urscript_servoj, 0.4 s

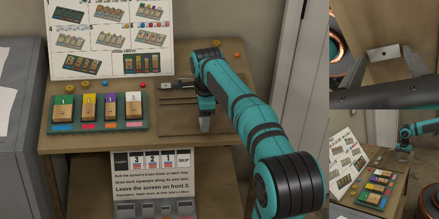R joints 8 -15 122 0 73 99, 483 -61 28, 0 0 -100, 95 -30 0, 66. Camera -591 485 1211, 68 -26 -69, -37 -93 -1
servoj([0.1428, -0.2667, 2.1264, -0.0015, 1.2821, 1.7353])
rq_move(102)

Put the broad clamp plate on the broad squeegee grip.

servoj([0.1425, -0.2644, 2.1395, -0.0016, 1.2661, 1.7352])
